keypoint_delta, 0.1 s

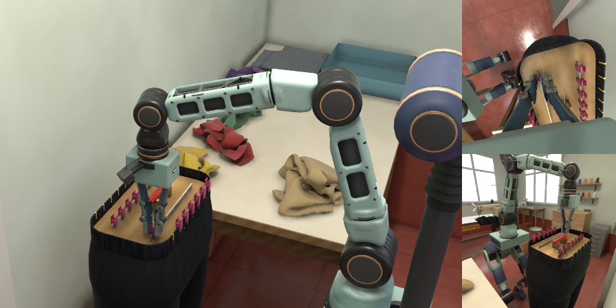R -118 859 1136, 0 100 0, -94 0 33, 12. Base. Camera 1868, 3 51 86, 100 -6 0

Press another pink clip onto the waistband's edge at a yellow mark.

R500500500489501504511501496 B500500500
